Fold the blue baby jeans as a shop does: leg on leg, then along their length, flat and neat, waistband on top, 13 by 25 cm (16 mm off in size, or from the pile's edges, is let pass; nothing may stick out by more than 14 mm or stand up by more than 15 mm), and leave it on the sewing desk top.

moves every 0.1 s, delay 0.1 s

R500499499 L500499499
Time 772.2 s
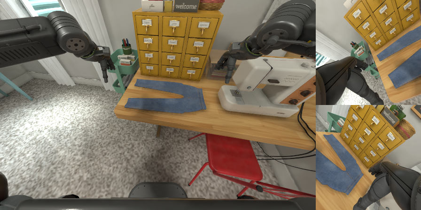C549 R564559343500600500500500600080t513490603i518589604m503590605r489590602l476588586e616522264 L446565351500600500501500400081t513510603i518411604m503410605r489410602l476412586e390524276

B504500497
B515501488
B529502478
B539502470
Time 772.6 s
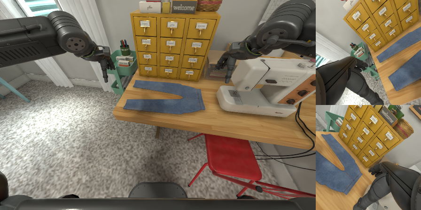C549 R564559344500600500500500600080t513490603i518589604m503590605r489590602l476588586e616522266 L446564352500600501500501400081t513510603i518411604m503410605r489410602l476412586e390525276

L500503504 B544502466
B544502466
B537502471
B525501480
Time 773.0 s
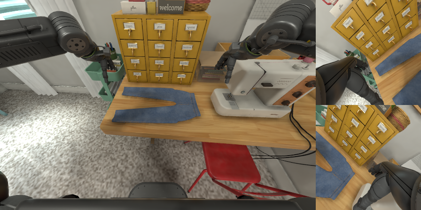C549 R564560343500600499500501600080t513490603i518589604m503590605r489590602l476588586e616522263 L446566351500600499500499400081t513510603i518411604m503410605r489410602l476412586e390524272

B511500491
hold
hold
hold
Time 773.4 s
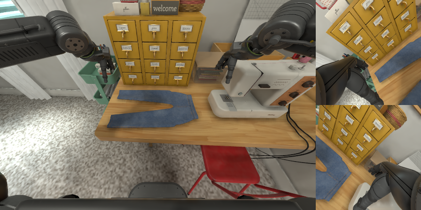C549 R564559342500600500500500600080t513490603i518589604m503590605r489590602l476588586e617522264 L446565351500600500501500400081t513510603i518411604m503410605r489410602l476412586e390524276

hold
hold
hold
hold
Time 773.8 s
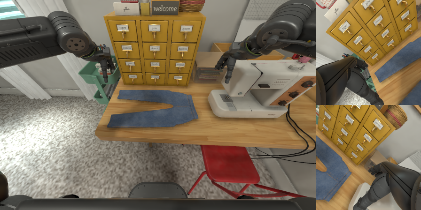C549 R564560343500600500500500600080t513490603i518589604m503590605r489590602l476588586e616522264 L446565351500600500500500400081t513510603i518411604m503410605r489410602l476412586e390524276

R495502504r500499500l500499501 L498502504r500502500l500501501
R491506511500501500500t500506502i500497501m500498500r500497500l500498501 L497506510t500494502i500503501m500502500r500504500l500502501
R486509517t500502501i500498501r500498500l500499501 L496510516t500498501i500502501r500502500l500501501
R484510519500502500500t500505501i500497501r500496500l500497501 L495511518t500495501i500503501r500504500l500503502
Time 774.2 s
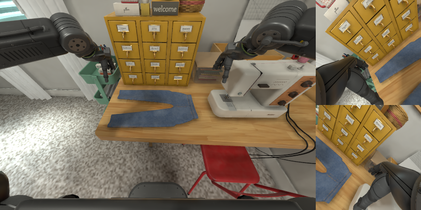C549 R562561345500600500500500600080t513492604i518588605m503589605r490588602l476586587e615522266 L446566354500600500500500400081t513508604i518412605m503411605r490413602l476414587e391525277

R483512519t500514502i500492502m500494500 L494512519t500485502i500508502m500506500
R482514520501502500500t500503500i500496500m500495500r500496500 L494513520t500497500i500504500m500505500r500505500l500502501
R482516522501502500500m500495500r500496500l500499500 L494515521t500499499i500501499m500505500l500503501
R481517523501503500500t500497499i500503498m500495500r500495500l500498501 L494517522t500503498i500497498m500505500r500505500l500503501
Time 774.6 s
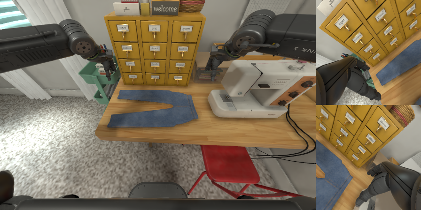C549 R556565353500600499503501600069t512499605i518579607m503583605r490584602l477581589e610520274 L444571361500600499500499400068t513499606i517421607m503417605r490417602l476416588e392527280

R481519524t500498500i500504498r500496500 L493520523t500499499i500496498m500505500l500501500
R480521524501503500500t500502499i500501498m500495500r500495500l500498501 L493521523t500495500i500499498m500505500r500505500l500502501e510507513
R481524524t500501499i500497498m500496500r500496500e475503526 L494522523i500503498m500504500r500504500l500504502
R481526523501503500500t500505499i500507498m500495500r500495500l500496501 L494523522t500493501i500497499m500502500r500501500l500503502
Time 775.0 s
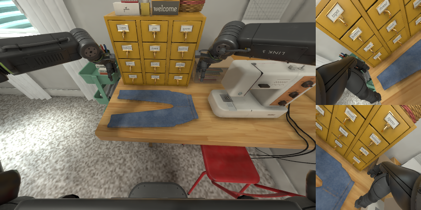C549 R549573362500600499506501600067t513498605i517579607m503578605r490578602l477579590e602520283 L441578369500600499500499400065t513499604i517421607m503423605r490422602l476419589e395530285

R483527522501503500500t500504500m500495500r500495500l500496501 L495524521t500498500i500497499m500502500r500502500l501506502
R484528521501503500500t500505500m500495500r500495500l500496501 L495526520t500496500i500502500m500505500r500505500l501507501
R485529521501503500500t500505500m500495500r500495500l500496500 L495526519i500510500l500507501
R487530519501503500500t500507500m500495500r500495500l500495500 L496527518t500496500i500511500m500505500r500505500l500505500
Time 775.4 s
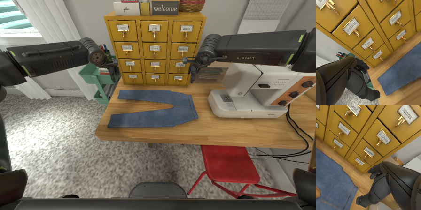C549 R543583370500600500509500600063t513503605i517587605m503572605r490572602l477574592e593522291 L439587377500600499500499400057t513494605i517422606m504427605r490427602l477427592e399533290

R488530518501503500500t500505500m500495500r500495500l500496500 L496527515t500496500i500510500m500505500r500505500l500504500
R490530516501503500500t500505500m500495500r500495500l500496500 L497527514i500504500m500505500r500505500l500504500
R492530514501503500500t500504500r500497500 L498526512t500496500i500504500m500505500r500505500l500502500
R493531512t500504500 L498526511t500496500i500503500
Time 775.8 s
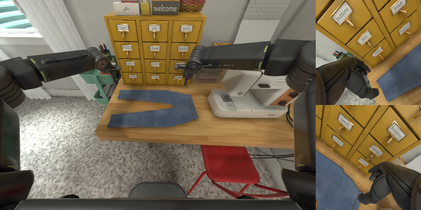C549 R539594376501600500513500599054t513510604i517587605m504566605r490566602l477568592e586528298 L438597383500600499500499400045t513490605i517432606m504433605r490433602l477433592e402539294

R494531511500502501500t500502500i500498501r500505500l500505500 L498526509m500501500e511513510
R495531510t500511499i500492502m500497499r500504500l500505500 L499527508t500489498i500506499m500503499
R496530508500502500500t500502500i500495500m499500500r500499500l500499500 L499526506501500500500t500499500i500502500m500501500
R497529507i500492499m500501500 L499525505i500499500
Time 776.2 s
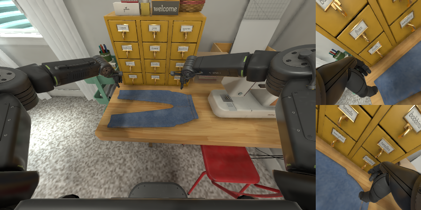C549 R536605381500600499515501599043t513517604i517581607m504563605r490569602l477571592e581534303 L437607387500600499500499400033t513482604i517437605m504436605r490435602l477433592e406544297

R497527506501501500500 L499522504
R498526504501501500500i500497498 L499521503
R499524503i500494499 L500519502
R499520502501501500500i500489500e494520505 L501516501
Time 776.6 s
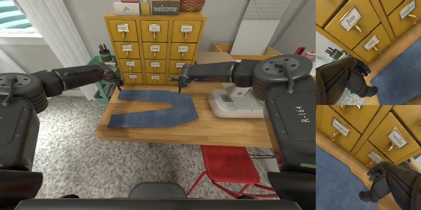C549 R535615383500600499516500599043t513515604i517575605m503565605r490565602l477567592e577541305 L437616389500600500500500400038t513486605i517435606m504436605r490435602l477433592e408549299

R500512501t501510498i500495500m500497499e498517503 L500510501
Rt500499500m500499500e499511502
Rt500499500i500499500m500500501
Rt499495501i500496500m500501501
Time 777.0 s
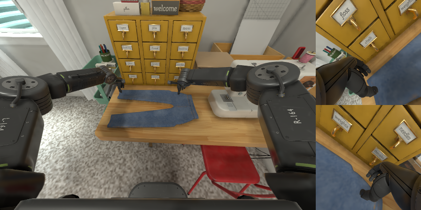C549 R535619384500600500517500598035t513518604i517569605m504564605r490565602l477567592e576546306 L437619390500600500500500400038t513486605i517435606m504436605r490435602l477433592e409552299

hold
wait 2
L501499498
R501499498 L501498497
hold
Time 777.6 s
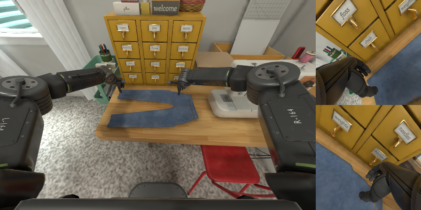C549 R535619384500600500517500599037t512514605i517564605m503565606r490565602l477567592e576546306 L437619390500600500500500400038t513486605i517435606m504436605r490435602l477433592e409552300

hold
L501499499
hold
hold
R500500499 L500500498
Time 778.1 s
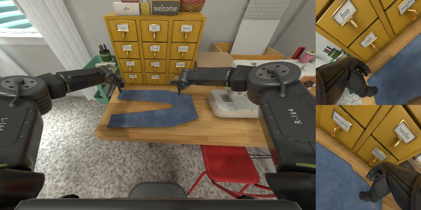C549 R535619384500600500517500599037t512514605i517564605m503565606r490565602l477567592e576546306 L437619390500600500500500400038t513486605i517435606m504436605r490435602l477433592e409552299

R500502500 L500503498
R501505500 L500505499
R501506501 L501506499
R501506501 L501506499
R500506500 L501506499
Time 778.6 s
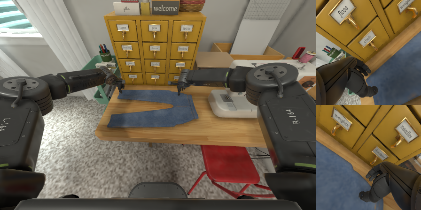C549 R535621384500600500517500598037t512514605i517564605m503565606r490565602l477567592e576547306 L437621390500600500500500400038t513486605i517435606m504436605r490435602l477433592e409553300

R500506500 L501506499
R500506500 L501506499
R501506501 L501506499500501501500
R501506501 L501505499
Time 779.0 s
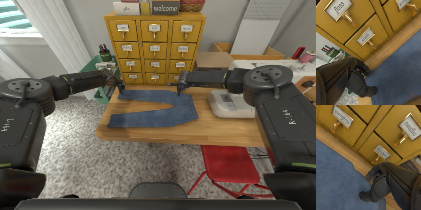C549 R535623385500600500517500598037t512514605i517564605m503565606r490565602l477567592e575548307 L437623390500600500500500400038t513486605i517435606m504436605r490435602l477433592e410554300

L501503498
L500501498500500500500
hold
hold
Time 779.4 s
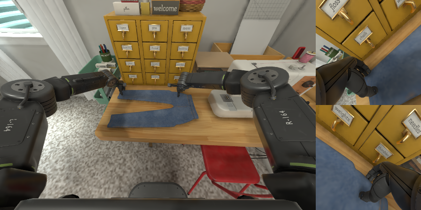C549 R535625385500600500517500599037t512514605i517564605m503565606r490565602l477567592e574550307 L437625390499600500499500400038t513486605i517435606m504436605r490435602l477433592e410555300

hold
R500501499 L500501499
R500502499 L501502499
R500503498 L501503499
R501503498 L500503498
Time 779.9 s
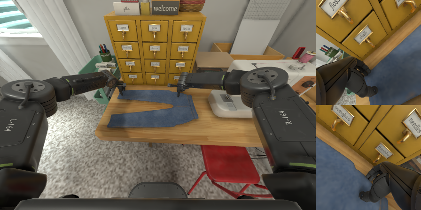C549 R535625385500600500517500599037t512514605i517564605m503565606r490565602l477567592e574550307 L437625390500600500500500400038t513486605i517435606m504436605r490435602l477433592e410555300

R501503498 L500503498
R501502499 L500503498
R500502499
hold
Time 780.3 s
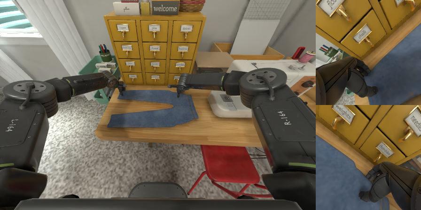C549 R535627385500600500517500599037t513514605i517564605m503565606r490565602l477567592e574551307 L437626390500600500500500400038t513486605i517435606m504436605r490435602l477433592e411556301

Li500501500
hold
Rt500499500 Lt500501500m500499500
Rt500501500i500498500m500498500r500498500l500498500 Lt500499500i500503500m500502500r500502500l500502500
Rt500504500r500493500l500493500 L500502498t500495500m500501500r500506500l500506500
R500502497500500500500t501510498i500495499m500497499 L500502497t501489498i500506499m500503499l500506500
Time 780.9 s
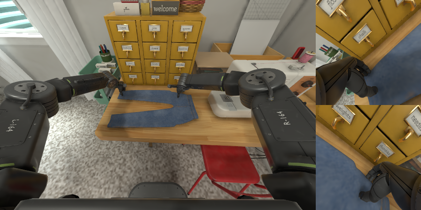C549 R535627386500600500517500598036t513514605i517564605m504564606r490564602l477566592e574551308 L437626390500600500500500400037t513485604i517436606m504436605r490436602l477434592e411556301

Rt501518496i500492498m500495498l500495500 L500502496t501481496i500510498m500505499r500505500l500505500
R500502497t502525493i500488498m500493498r500497500l500497500 Lt502476493i500513497m500507499r500503500l500503500
R500502497t502524492i500488497m500493498 L500502497t502480493i500512497m500507499r500503500l500503500
R500501496t501517494i500490498m500494499r500496500l500497500 L500502496t501488496i500509498m500506499r500505500l500505500
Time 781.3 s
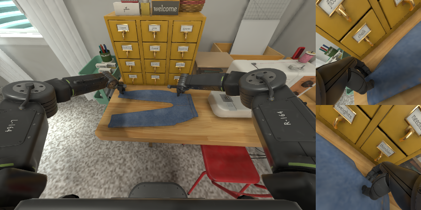C549 R535627385500600500517500599010t514533600i517554604m504558604r490558602l477559592e574551307 L437627389500600500500500400008t514465600i517446604m504443604r490442602l477440592e410556300

R500501495t501507498m500495500r500495500l500495500 L500501495t500497500i500505499m500503500r500505500l500505500
Rt500503500i500494499r500495500l500495500 L500501495t500499500r500504500l500505500
R500502496i500493499m500496500r500496500l500495500 L500502495t500499500m500502500r500503500l500504500
R500502496r500497500 Lt500497499i500506499m500503500r500503500
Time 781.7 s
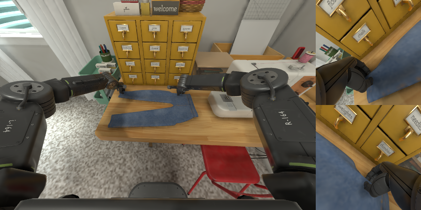C549 R535627384500600500517500598001t514539599i518552604m504553604r490553602l477554592e575550307 L437627388500600500500500400003t514463600i518448604m504446603r490447602l477446592e409556300

R500503495m500496500r500497500l500497500 L501502495t500494498i500507498m500503500
R499503495t500505498i499492498r500497500 L501503495t500491497i499509498m500504500l500501500
Rt500508497i499490497m500495499l500498500 L500503495t501486494i499512496m500505499r500501500l500501500
R499503496t501511495i499489496m500495498r500498500 L500503496t501485493i499513496m500506499r500502500l500502500
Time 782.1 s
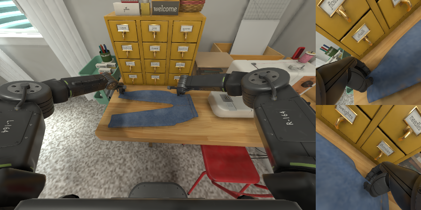C549 R535627383500600501517499598001t514538600i517552604m504551604r490549602l477551592e575550307 L437627387500600501500501400002t514462600i517448604m504448604r490450602l477448592e408555300

R500503496t502516493i500486495m500493498r500498500l500498500 L500503496t502484492i500515495m500507498
R500503495t502516492 L500503496t502483492r500502500l500502500
Rt502516492i500485495 L500503495t502483491i500516494m500507497r500502500l500502500
R499504496t502517491i499483494m501493497r500498500l500498500 Lt501482490m500507497r500502500l500502500
